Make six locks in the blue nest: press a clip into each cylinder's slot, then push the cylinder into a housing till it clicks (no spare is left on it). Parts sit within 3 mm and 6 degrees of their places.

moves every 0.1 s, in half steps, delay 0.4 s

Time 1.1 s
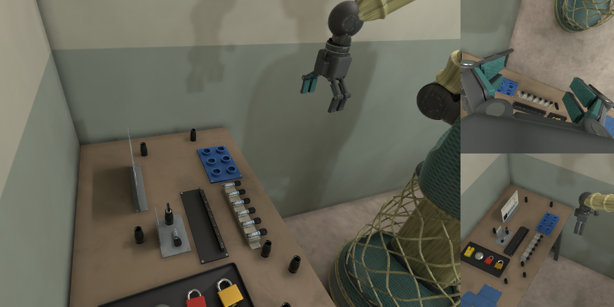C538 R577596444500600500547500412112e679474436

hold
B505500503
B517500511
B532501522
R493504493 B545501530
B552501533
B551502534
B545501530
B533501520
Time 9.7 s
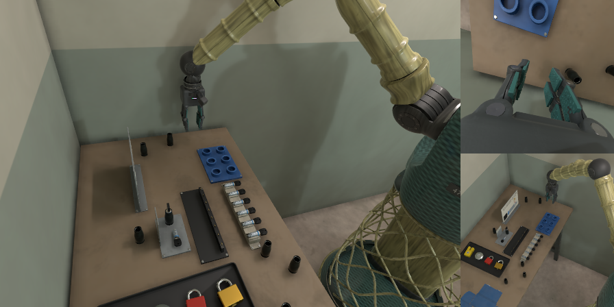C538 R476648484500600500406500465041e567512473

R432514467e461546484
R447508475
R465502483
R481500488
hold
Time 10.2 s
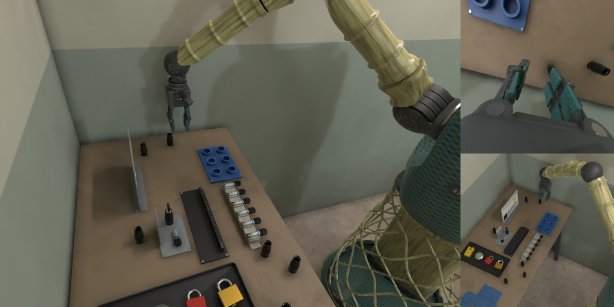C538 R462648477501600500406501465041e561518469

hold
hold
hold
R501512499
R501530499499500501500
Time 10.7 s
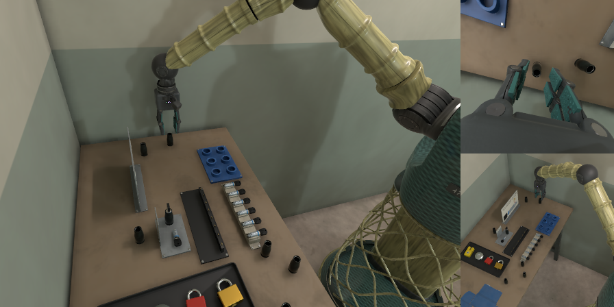C538 R455649474500600500406500465041e556524466

R501542501
R501544501
R503536500
R503524500
R501510499
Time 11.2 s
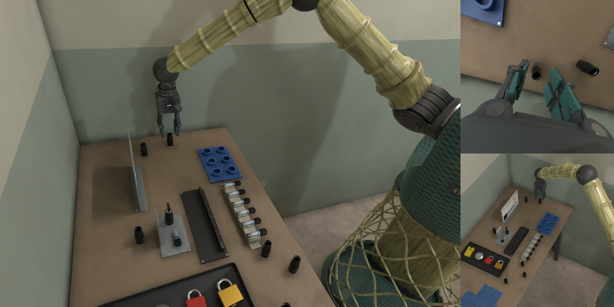C538 R455653474500600500406500465041e555526467

hold
hold
hold
R501498499500500500460
hold
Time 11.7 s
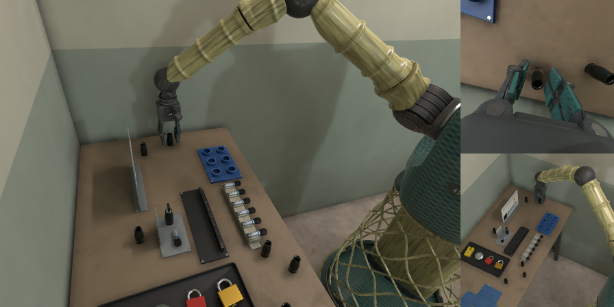C538 R456661474500600500406499465041e552530467

hold
hold
hold
hold
R503484500
R507462499
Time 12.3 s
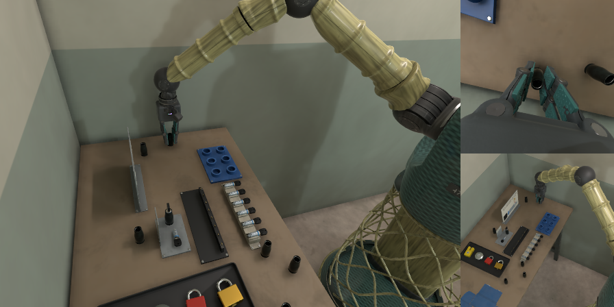C538 R456660474500600500406500465021e552530467

R530448494
R570450488
R600462482e561420499
R614478480e561426496
R620492481501500499500e558434493
R620498481e557440492
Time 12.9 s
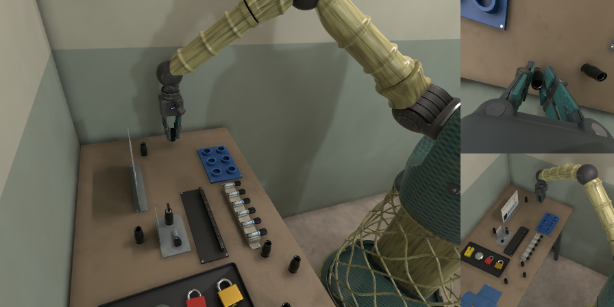C538 R460653474499600499406499465021e555524467

R611498483e553446490
R601496484e547456490
R577502487e533472492
R546514491e510492496
R519520497e496502498
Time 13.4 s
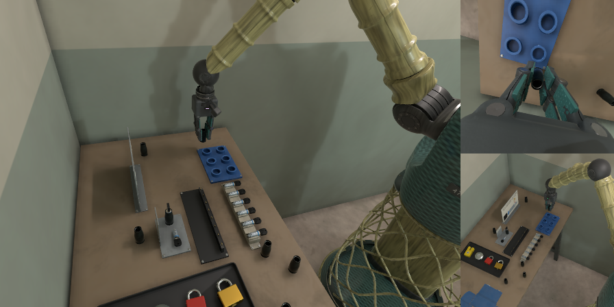C538 R491649468498600500406499465021e572504465

Re494504500
hold
hold
R501498499
hold
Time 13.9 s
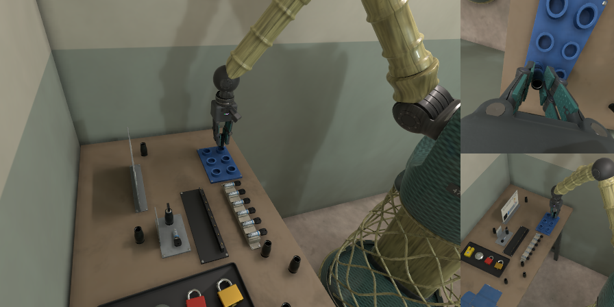C538 R505652466499600500406499465021e579498463

hold
hold
hold
R503504500
R503508503
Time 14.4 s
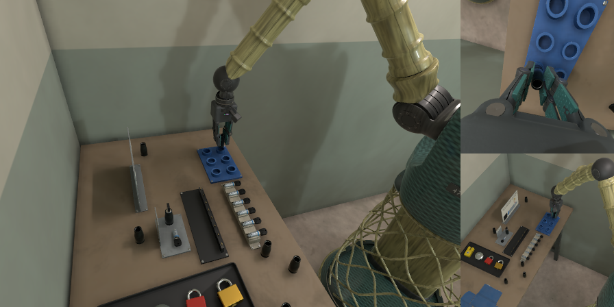C538 R505652466499600500406499465021e579498463

R501510501
R501508499
R501508499
R501508499
R500508500
R500506500
R501508499
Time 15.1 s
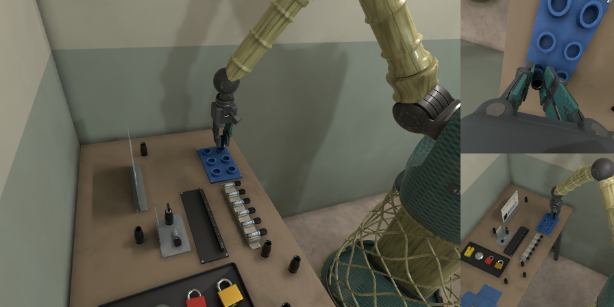C538 R505654466499600500406499465021e578499464

R501508499
R500510500
R500510500
R503510500
R503508500
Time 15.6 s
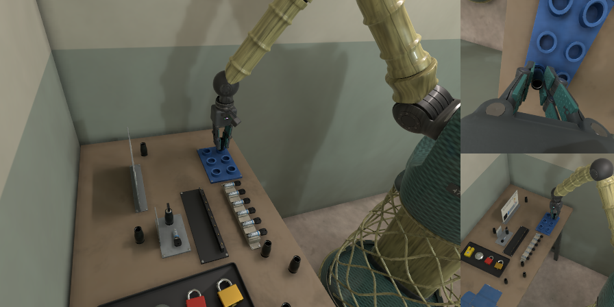C538 R505656466499600500406499465021e576501464

R501498499
hold
hold
hold
hold
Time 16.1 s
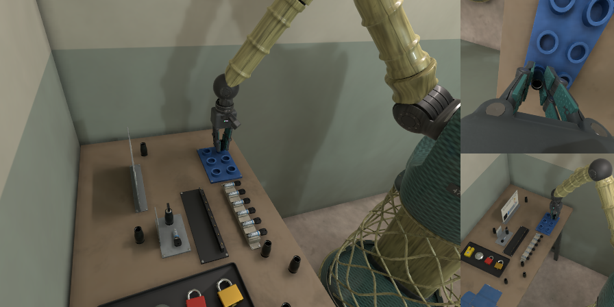C538 R505659466499600500406499465021e574502463

hold
R500500500500500500519
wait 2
R501498499
R501494499
R501472499
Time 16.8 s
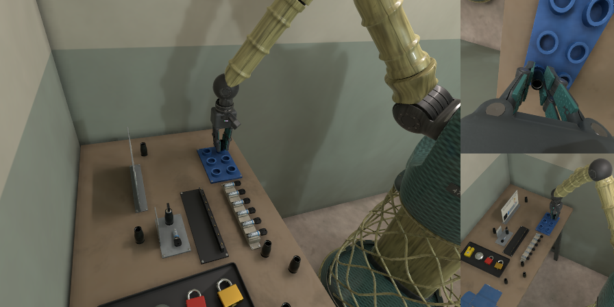C538 R505659466499600500406499465021e574502463

R499446499
R486416496500496500500
R468404494500490500500
R430434488501478499500e502500511
R396476483501466499500e457538518
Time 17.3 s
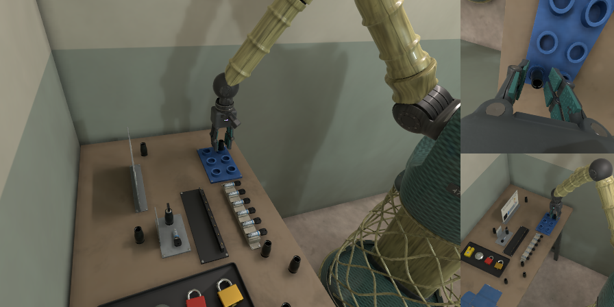C538 R505656466500600500406500465040e576501463

R378510481500462500500e433562518
R378520481500462500500e424574517
R379520480500462500500e423580513
R379520480499460501500
R378524481500460503500
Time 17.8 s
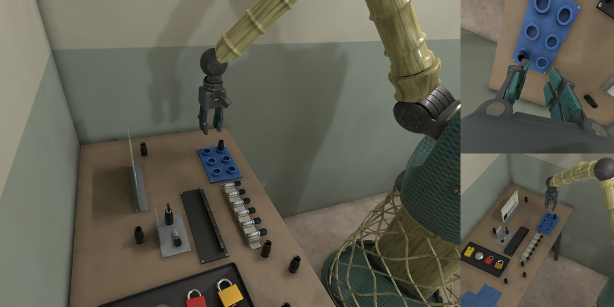C538 R491638464500600500413500451040e579499465

R379526480500462503500
R391522480500464503500
R405518484499470501500
R428512489500478503500
R454510493500484503500
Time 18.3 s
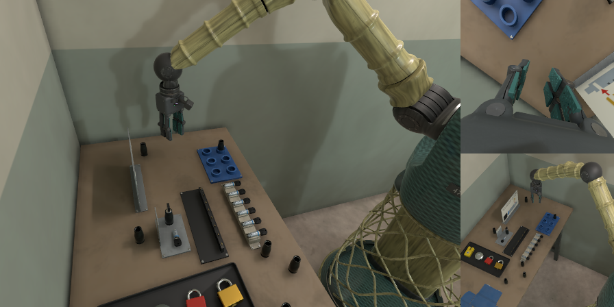C538 R457644459501600501436501423040e558521467

R479504495
hold
hold
hold
R501514501
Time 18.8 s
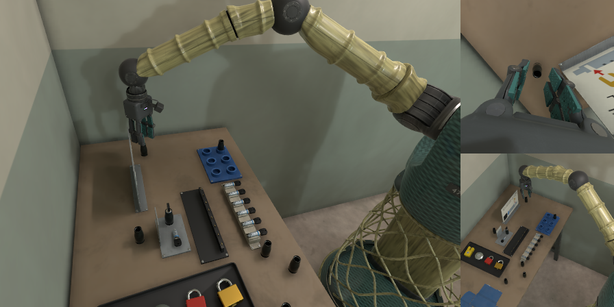C538 R435648456501600501457501410040e545542464

R503530503
R504542502499498501500
R504544502
R504536502
R503526500
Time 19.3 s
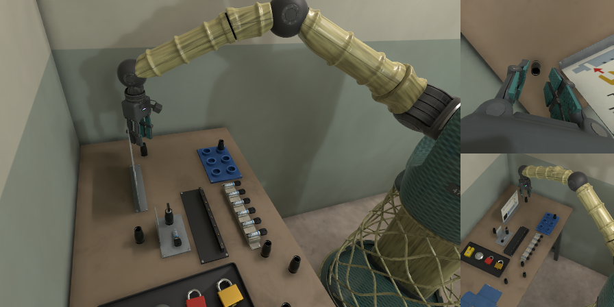C538 R434649456500600501458501409040e544543463

hold
R504500499
hold
R501498499
R500498500500500500460
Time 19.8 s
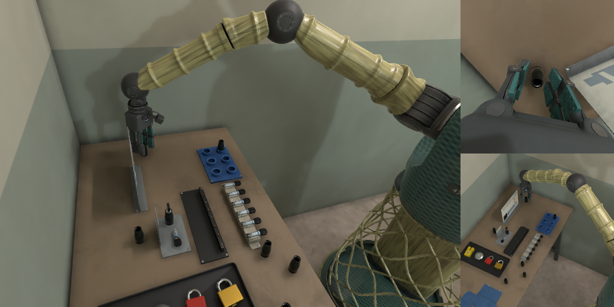C538 R435660456500600500459500409040e542548464

hold
R501498499
hold
R501494499
R504476499500502500500
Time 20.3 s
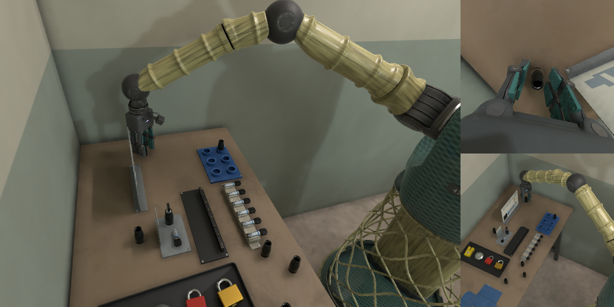C538 R435660456500600500459500409039e542548464

R513458499500504500500e515470511
R542448502500516500500
R575454508500530500500
R600468509500538500500
R611484510501542499500
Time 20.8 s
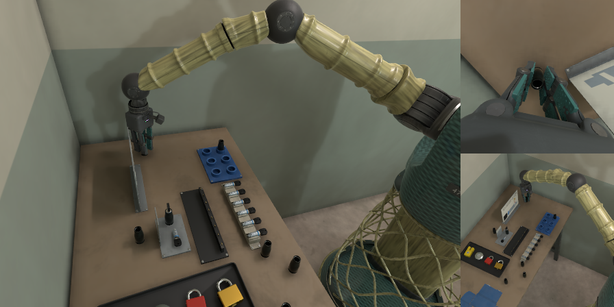C538 R435659456500600500458500409020e543547464

R614494510500544497500
R613496511500546497500
R614496513500546497500e555430483
R611494510500544497500e553436481
R602496508501538499500e546448477
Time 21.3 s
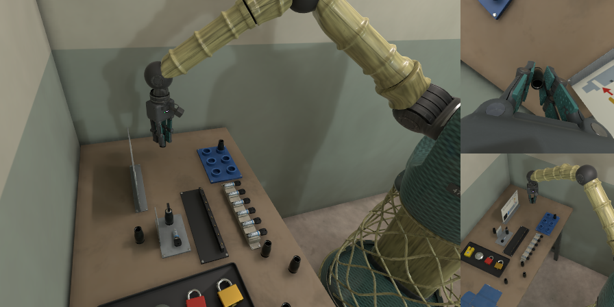C538 R455650458498600500435499424020e556524467

R582500507501532499500e537460478
R552510504500522497500e516482485
R527518503500512497500e500500492
R508516500e493506495
R501506499e496502498
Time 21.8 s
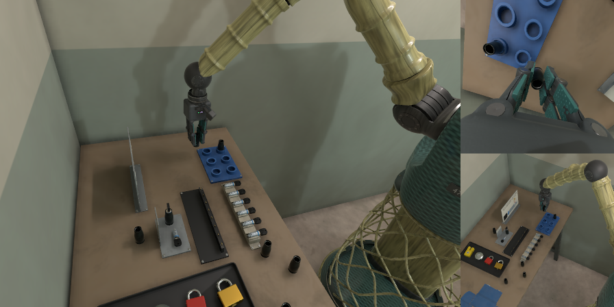C538 R482649460499600499412498453020e570506462

Re499500499
hold
hold
hold
R500502500
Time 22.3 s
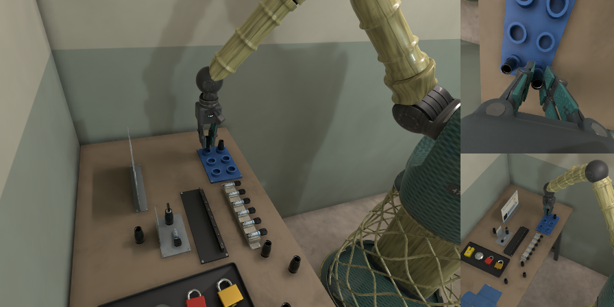C538 R492652461500600500406500466020e572504460

R501506501
R501508501
R500508500
R500508500
R501508499
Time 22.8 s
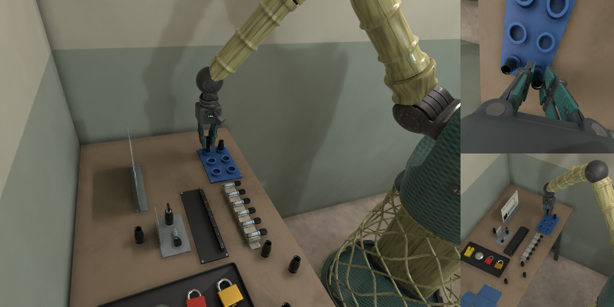C538 R492652461500600500406500466020e572504460

R501508499
R501506499
R500508500
R501510499
R501510499
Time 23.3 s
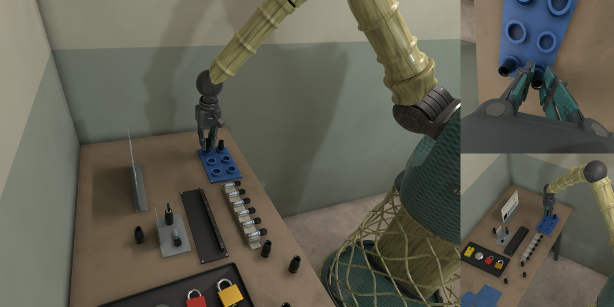C538 R492655462500600500406500466020e570505460

R501510499
R500508500
R500508500
R500506500
hold
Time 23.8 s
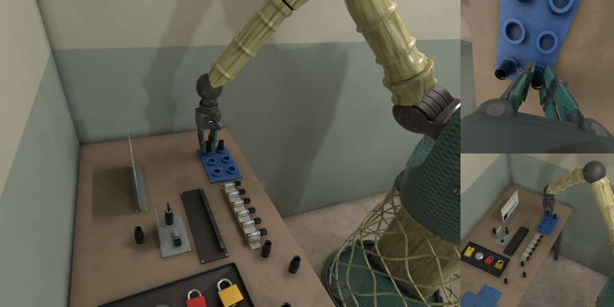C538 R492658462500600500406500466020e569507460

hold
R500500500
hold
hold
hold
hold
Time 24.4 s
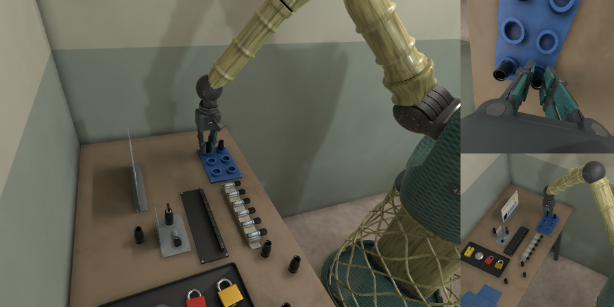C538 R492659462500600500406500466020e568508460

hold
R501500499500500500520
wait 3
R501486499
R500464497
R495438486500494500500
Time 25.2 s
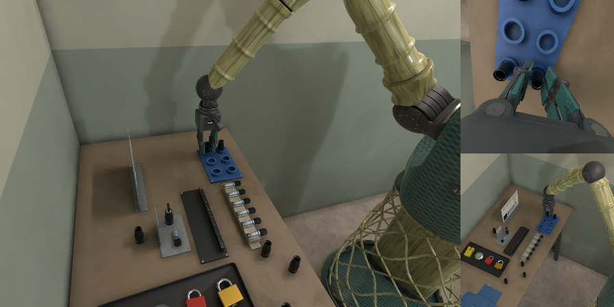C538 R492659461500600500406500466037e568508460

R489418464500486500500
R478424437501476501500
R469448412501466501500
R460470396501460499500e489508473
R457482393500460497500e479518473
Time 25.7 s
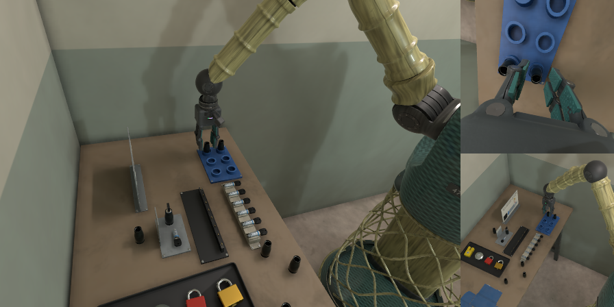C538 R491652460500600500407500464041e572504459

R459482392500458500500
R460480390499458501500
R462480389499458501500
R460482393499458501500
R457484393499458501500
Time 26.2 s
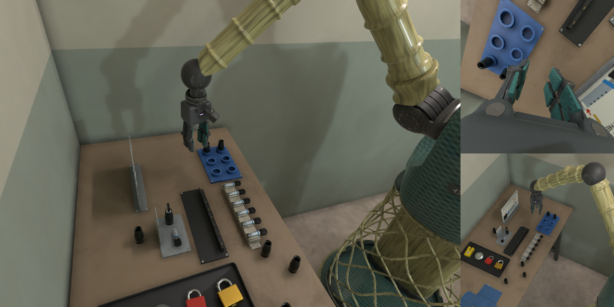C538 R483639440500600501420500440041e573502451

R459482392499460501500
R460482390500460500500e469540463
R460480390500458500500e468544462
R460482393497458500500
R460484390497458500500
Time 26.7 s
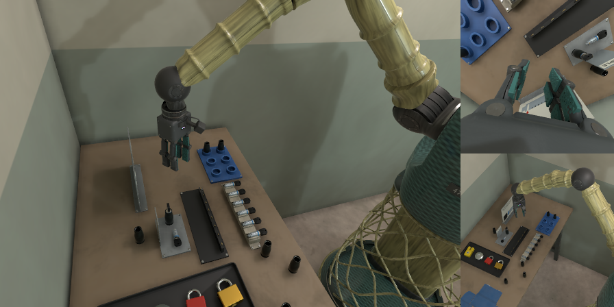C538 R471633407500600501453500412041e566509440

R461504397499462501500
R468538411499466501500
R478568437499476501500
R487582471499488501500
R496574493
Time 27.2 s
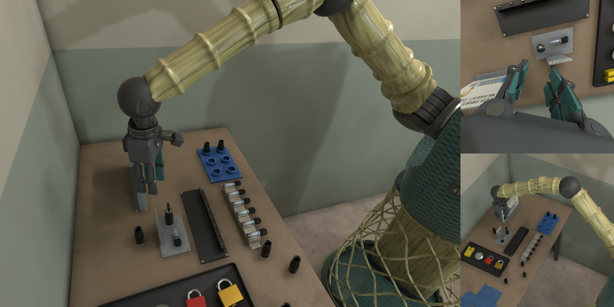C538 R460629381500600500486500401041e557522428

R501554501
R503530500
hold
hold
hold
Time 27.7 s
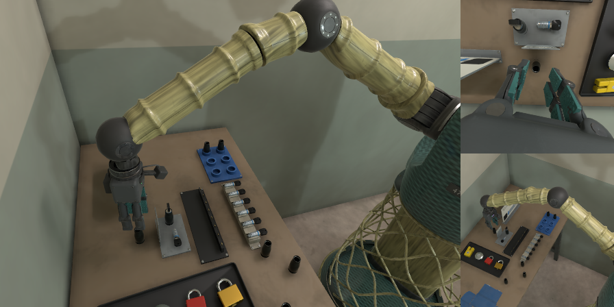C538 R454645364500600500509500400041e550538417

hold
hold
R501500501
hold
hold
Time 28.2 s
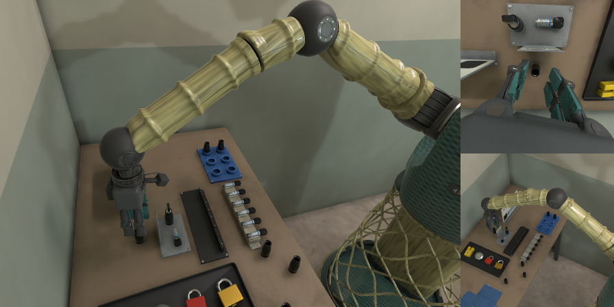C538 R454649363500600500509500400041e549540417

hold
R500514503
R500530503
R500542503
R499542501
R500536503
R501524501
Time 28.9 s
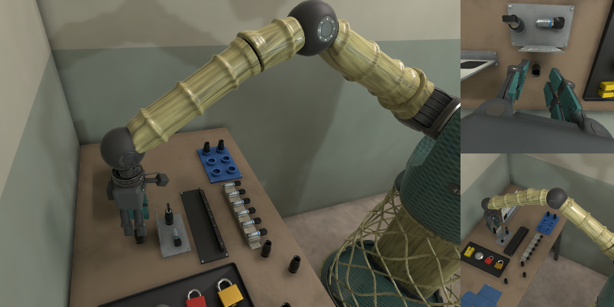C538 R454649364500600500509500400041e549540417

R500510500
hold
hold
hold
R501500499500500500460
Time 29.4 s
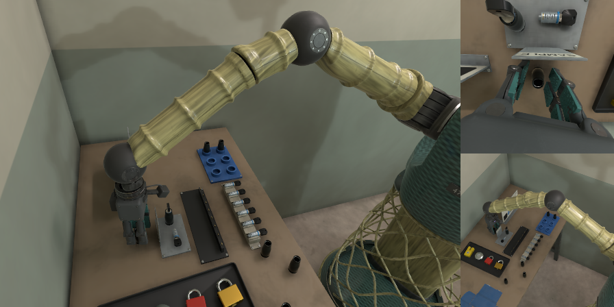C538 R453659365500600500509500400041e547545416

hold
hold
hold
R501486501
R501462501
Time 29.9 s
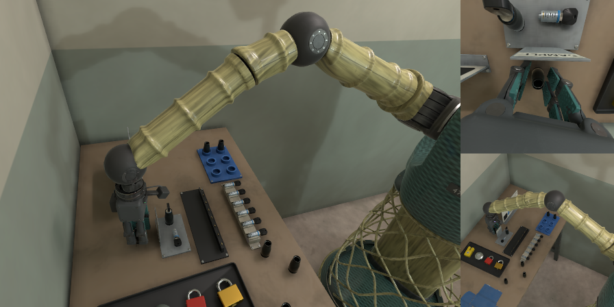C538 R453660365500600500509500400024e547545416

R501428499e512466513
R501398499e519454515
R504382504e526444517
R509380510501504499500e529442520
R524404535501516499500
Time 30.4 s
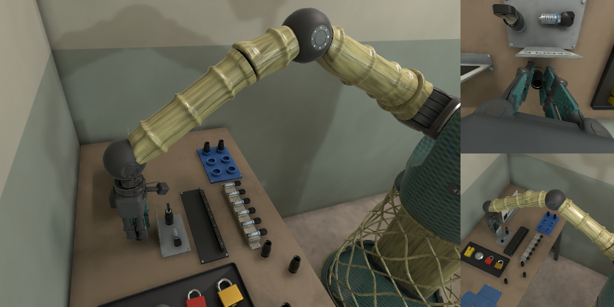C538 R453655365500600500509500400021e547544416

R545448567500530500500
R559488592500538500500
R564512601501542499500
R564526601501542499500
R564530598501542499500
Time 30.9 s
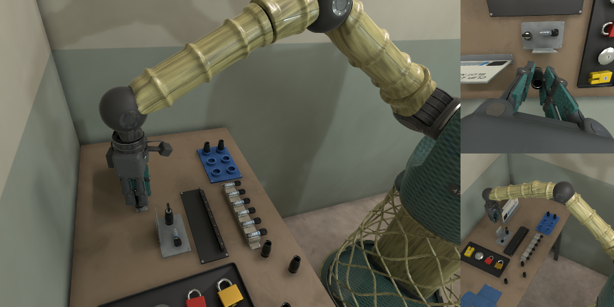C538 R456629368500600500504500400021e555528422

R566528600501544499500e536456540
R566528600501544499500
R564528601501542499500
R564528601501542499500
R566528600501544499500
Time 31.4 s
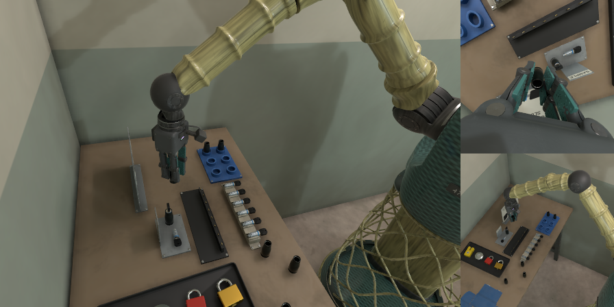C538 R474632397499600500462499407021e566510436

R566528600501544499500e527474527
R563528599501542499500
R563528599501542499500
R562526592501540499500
R555522582501536499500
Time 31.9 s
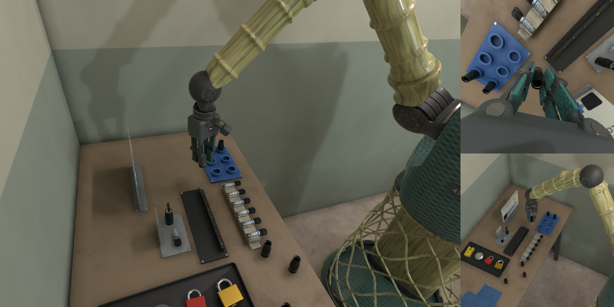C538 R492641425499600500428499430021e576500445

R541524563501528499500
R522528537501516499500
R509524513
R503510503
R501498499501500501500
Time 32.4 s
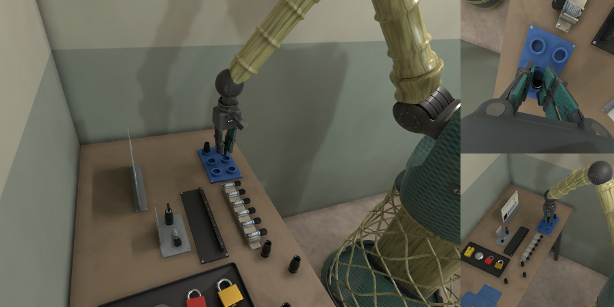C538 R507647447500600500409500458021e582495452

hold
hold
hold
hold
R500502500
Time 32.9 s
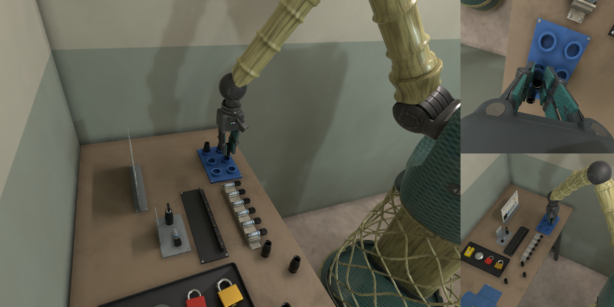C538 R511652453500600501406500465021e580496452

R499506499
R497508497
R499508499
R500508500
R500508500e494506511
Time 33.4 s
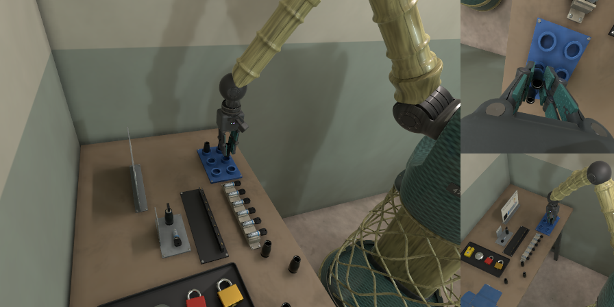C538 R510652453500600501406500465021e580496452

R501508499e495506510
R501508499e496504504
R501508499e494504500
R500510500e492506500
R501510501e493506501
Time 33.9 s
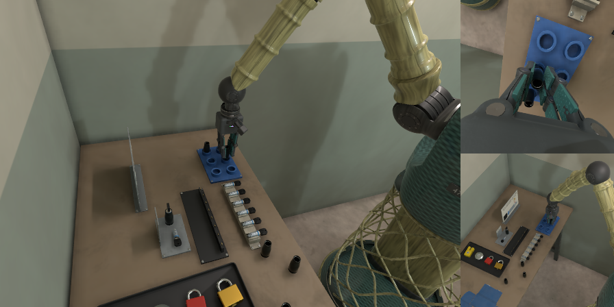C538 R510655452500600501406500465021e578498453

R501510501e493506501
R500510500e493506498
R500508500
R500506500
R500500500
